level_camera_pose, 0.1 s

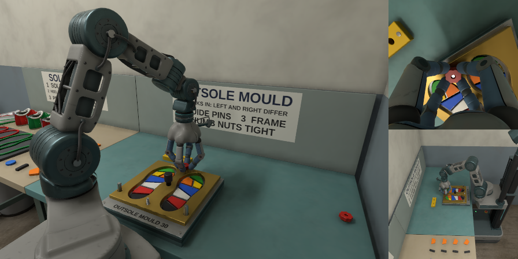R -31 388 716, 0 100 -1, -26 -1 -96, 25, tips 0 -22 157, 22 0 156, 0 22 157, -21 0 157. Base. Camera 450, 0 34 94, 100 0 0
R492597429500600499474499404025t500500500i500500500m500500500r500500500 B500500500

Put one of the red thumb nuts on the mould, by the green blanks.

R493597429500600500467500406010t500506498i487503494m500486493r513503494
